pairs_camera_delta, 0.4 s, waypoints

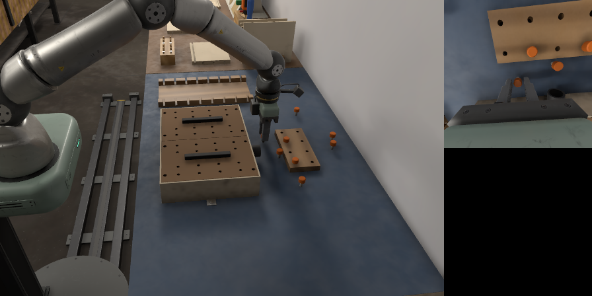R 126 -43 1161, -1 80 60, 12 60 -79, 25. Base. Camera 1458, 1 -80 -60

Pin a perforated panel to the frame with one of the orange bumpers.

position x=+0 y=-2 z=-2 rotation rx=+0.0 ry=+0.1 rz=-0.1 grip=-25
